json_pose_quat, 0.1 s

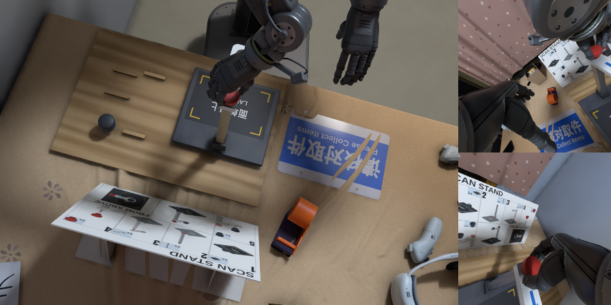R 624 -139 333, 0 0 -100, 49 -87 0, 32, tips 11 17 104, 18 61 106, 2 61 106, -11 54 102, -23 55 92. L 543 63 398, 0 0 -100, -100 0 0, 81, tips 13 10 103, 18 -89 104, 3 -90 105, -11 -90 102, -24 -88 86. Base. Camera 1013 -186 1164, -31 6 -95, -8 99 9
{"right": {"position": [0.624, -0.139, 0.333], "rotation": [0.000, -0.967, -0.256, 0.002], "gripper": 0.032, "thumb": [0.011, 0.017, 0.104], "index": [0.018, 0.061, 0.106], "middle": [0.002, 0.061, 0.106], "ring": [-0.011, 0.054, 0.102], "little": [-0.023, 0.055, 0.092]}, "left": {"position": [0.543, 0.063, 0.398], "rotation": [0.001, 0.707, -0.707, -0.001], "gripper": 0.081, "thumb": [0.013, 0.010, 0.103], "index": [0.018, -0.089, 0.104], "middle": [0.003, -0.090, 0.105], "ring": [-0.011, -0.090, 0.102], "little": [-0.024, -0.088, 0.086]}, "base": [0.000, 0.000, 0.000]}

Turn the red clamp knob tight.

{"right": {"position": [0.623, -0.139, 0.333], "rotation": [0.000, -0.898, -0.439, 0.002], "gripper": 0.034, "thumb": [0.010, 0.016, 0.104], "middle": [0.002, 0.063, 0.106], "ring": [-0.011, 0.056, 0.102], "little": [-0.023, 0.057, 0.092]}}
